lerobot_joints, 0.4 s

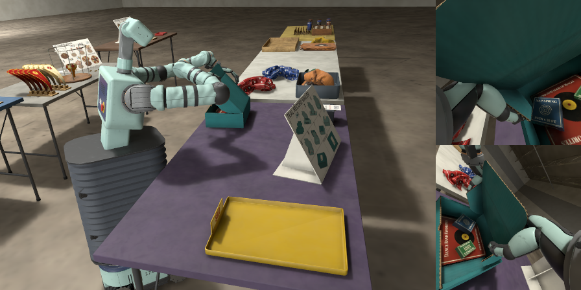R joints 93 39 -58 127 86 -139 138, 503 -11 211, 38 1 -93, 92 6 38, 44, tips 32 19 101, 17 76 105, 3 74 105. L joints 75 53 -38 80 97 -67 28, 683 155 162, 7 -31 -95, -86 46 -21, 60, tips 14 -4 104, 18 -75 105, 4 -77 105. Torso joints 153. Base. Camera -165 -1576 698, 36 83 -43, 90 -42 -6
{"right_j1.pos": 93.3, "right_j2.pos": 38.8, "right_j3.pos": -57.7, "right_j4.pos": 126.9, "right_j5.pos": 85.8, "right_j6.pos": -138.9, "right_j7.pos": 138.5, "right_grip.pos": 54, "right_thumb_x.pos": 32.2, "right_thumb_y.pos": 18.8, "right_thumb_z.pos": 101.3, "right_index_x.pos": 16.8, "right_index_y.pos": 76.3, "right_index_z.pos": 105.2, "right_middle_x.pos": 3.4, "right_middle_y.pos": 73.9, "right_middle_z.pos": 105.3, "left_j1.pos": 75.2, "left_j2.pos": 52.6, "left_j3.pos": -37.9, "left_j4.pos": 80.1, "left_j5.pos": 97.3, "left_j6.pos": -66.7, "left_j7.pos": 28.3, "left_grip.pos": 74, "left_thumb_x.pos": 14.1, "left_thumb_y.pos": -3.6, "left_thumb_z.pos": 104.0, "left_index_x.pos": 18.2, "left_index_y.pos": -75.2, "left_index_z.pos": 105.1, "left_middle_x.pos": 4.5, "left_middle_y.pos": -76.8, "left_middle_z.pos": 105.0, "t1.pos": 153.2, "forward.pos": 0.0, "left.pos": 0.0, "turn_left.pos": 0.0}

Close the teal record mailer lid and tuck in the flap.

{"right_j1.pos": 93.2, "right_j2.pos": 38.5, "right_j3.pos": -58.2, "right_j4.pos": 127.1, "right_j5.pos": 85.7, "right_j6.pos": -139.2, "right_j7.pos": 139.6, "right_grip.pos": 70, "right_thumb_x.pos": 13.6, "right_thumb_y.pos": 4.3, "right_thumb_z.pos": 104.6, "right_index_x.pos": 17.3, "right_index_y.pos": 73.8, "right_index_z.pos": 105.5, "right_middle_x.pos": 3.4, "right_middle_y.pos": 74.1, "right_middle_z.pos": 105.3, "left_j1.pos": 88.9, "left_j2.pos": 35.0, "left_j3.pos": -45.6, "left_j4.pos": 54.4, "left_j5.pos": 95.2, "left_j6.pos": -74.5, "left_j7.pos": 21.6, "left_grip.pos": 64, "left_thumb_x.pos": 15.9, "left_thumb_y.pos": -5.9, "left_thumb_z.pos": 104.5, "left_index_x.pos": 16.2, "left_index_y.pos": -69.8, "left_index_z.pos": 105.3, "left_middle_x.pos": 3.2, "left_middle_y.pos": -73.3, "left_middle_z.pos": 105.2, "t1.pos": 153.1, "forward.pos": 0.1, "left.pos": -0.1, "turn_left.pos": 0.0}
